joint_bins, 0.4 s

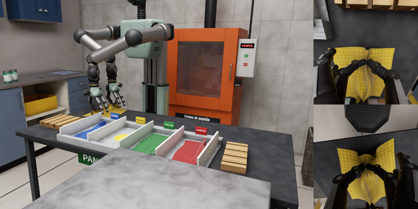R joints 88 5 -120 108 -61 -11 92, 366 3 43, 0 0 -100, -15 99 0, 0, tips 0 -10 144, 23 80 144, 0 8 144, -23 78 145. L joints 85 8 -116 76 -63 1 -102, 542 33 43, 1 0 -100, 15 -99 0, 0, tips 0 11 143, 23 -77 145, 0 -6 144, -23 -78 145. Torso joints 816. Base. Camera 1485 1253 460, -77 -59 -25, -61 79 1

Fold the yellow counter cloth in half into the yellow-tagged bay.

133 128 128 132 129 131 131 0 128 128 128 128 127 128 128 128 128 128 128 128 131 130 130 132 126 129 130 0 128 128 128 128 128 128 128 128 128 128 128 128 128 128 128 128
